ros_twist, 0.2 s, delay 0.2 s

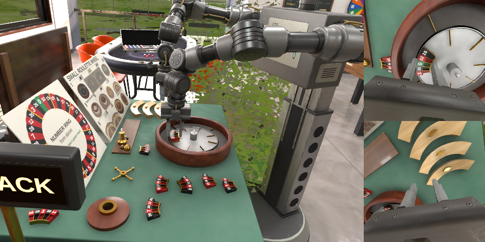R 558 -222 117, 0 0 -100, -64 -77 0, 41. L 598 21 58, 0 0 -100, -93 37 0, 36. Base. Camera 941 837 557, -37 -81 -45, -92 38 6

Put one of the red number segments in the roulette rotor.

right_twist: {linear: {x: 0.000, y: 0.000, z: 0.000}, angular: {x: 0.00, y: 0.00, z: 0.00}}
right_gripper: {position: 0.041}
left_twist: {linear: {x: -0.001, y: -0.001, z: -0.005}, angular: {x: 0.00, y: 0.00, z: 0.00}}
left_gripper: {position: 0.027}
cmd_vel: {linear: {x: 0.000, y: 0.000}, angular: {z: 0.00}}
